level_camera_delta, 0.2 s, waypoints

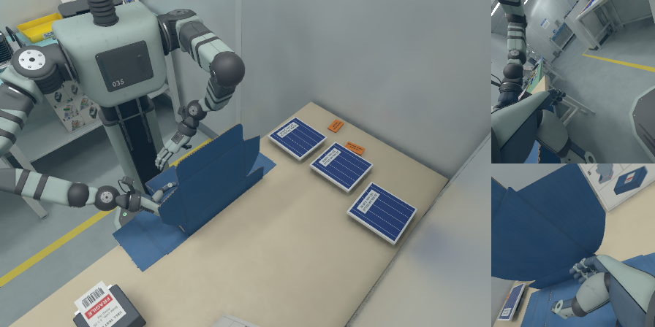R -180 794 548, 73 9 68, 57 47 -67, 54, tips 13 6 105, 17 72 106, 4 73 106, -9 71 102. L -241 876 764, -8 100 -3, 69 8 72, 81, tips 13 31 89, 18 -110 90, 4 -111 91, -11 -111 87. Base. Camera 1710, 1 76 65, 100 -2 0

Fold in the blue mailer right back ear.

R498514500505500502501t500500500i500500499m500500500r488509499 L520498486499498499500t500499501i500500500m500500500 B500500500
